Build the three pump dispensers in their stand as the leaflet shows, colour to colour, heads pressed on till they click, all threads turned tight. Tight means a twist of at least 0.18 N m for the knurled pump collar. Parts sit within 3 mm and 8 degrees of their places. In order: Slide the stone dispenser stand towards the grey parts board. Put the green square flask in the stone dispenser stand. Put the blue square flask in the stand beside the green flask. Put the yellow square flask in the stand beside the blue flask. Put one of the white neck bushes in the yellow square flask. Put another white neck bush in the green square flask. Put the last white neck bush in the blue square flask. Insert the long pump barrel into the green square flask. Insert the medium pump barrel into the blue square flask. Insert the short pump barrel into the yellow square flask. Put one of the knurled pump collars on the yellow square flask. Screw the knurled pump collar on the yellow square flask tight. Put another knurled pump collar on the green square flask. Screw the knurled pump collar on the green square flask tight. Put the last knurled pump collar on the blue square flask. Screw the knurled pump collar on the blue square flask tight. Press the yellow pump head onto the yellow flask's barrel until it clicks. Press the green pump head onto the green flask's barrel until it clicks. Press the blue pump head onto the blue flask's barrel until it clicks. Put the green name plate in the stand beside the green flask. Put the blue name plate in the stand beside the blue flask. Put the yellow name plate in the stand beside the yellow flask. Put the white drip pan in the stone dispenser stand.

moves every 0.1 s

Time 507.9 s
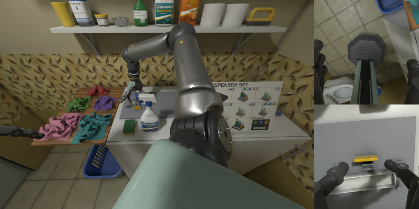C542 R465618387499597474400498496057t500462645i523599632m500536647r477603629e524519362 L403568275500600499550500587126t500576645i523426647m500426647r477426647e414486199 E439542

R501511498
R501515498
R500515498
R500513499
R501512499
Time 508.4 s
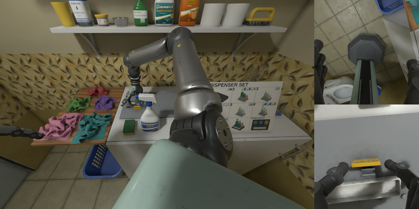C542 R465626387499597474400498496057t500462645i523599632m500536647r477603629e523523363 L403568275500600499550500587126t500576645i523426647m500426647r477426647e414486199 E439542

R501508498
hold
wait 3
Rt500502500m500498500
Rt500505500m500495500
hold
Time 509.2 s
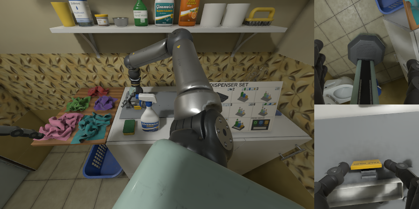C542 R465628386499597474400498496054t500463645i523599632m500535647r477603629e523524364 L403568275500600499550500587126t500576645i523426647m500426647r477426647e414486199 E439542

Rt500505500m500495500
Rt500505500m500495500
Rt500501500m500495500
Rt500502499m500495499r500499501
Rt500504499i500499500m500493498r500494505
R501495499i500498502
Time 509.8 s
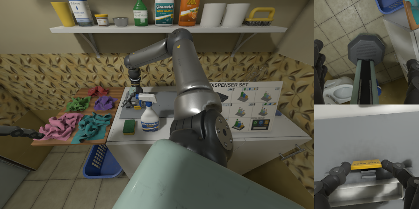C542 R465628386499597474400498496047t500466645i523598633m500530647r477601630e523524364 L403568275500600499550500587126t500576645i523426647m500426647r477426647e414486199 E439542

R501485499t500506499i500497502r500494505
R506478499500498499500i500499501r500494505
R519482500498491499500i500499501r500494505
R530490502496486499500
R536496504496484498500m500493499r500499500
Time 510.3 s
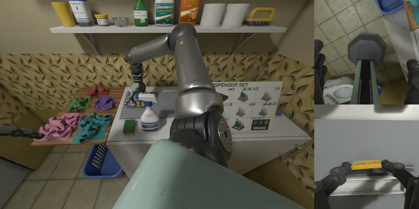C542 R473620387503596471401498485046t500467645i523594637m500531646r477592638e525519362 L403568275500600499550500587126t500576645i523426647m500426647r477426647e414486199 E439542

R538498504496482498500
R538498503496481498500
R538498502496481497500
R538498502496482497500
R539499503496482497500
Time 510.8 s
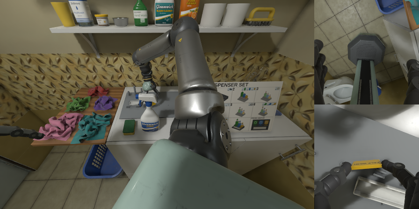C542 R491620389516593467411499455046t500467645i523594636m500531646r477589640e525515360 L403568275500600499550500587126t500576645i523426647m500426647r477426647e414486199 E439542

R538499503496482497500
R538499503497481496500
R538498502497481496500
R537498502497482496500
R538499502497482496500
